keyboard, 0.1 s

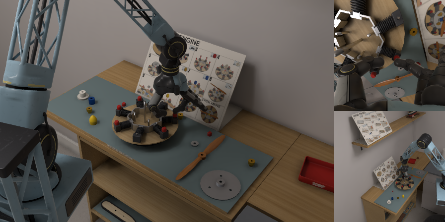R 20 847 1149, 1 100 0, 93 0 38, 22, tips 0 -24 158, 30 124 157, 0 21 159, -30 124 158. Base. Camera 1844, 1 59 81, 100 -1 0

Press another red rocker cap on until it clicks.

> f2
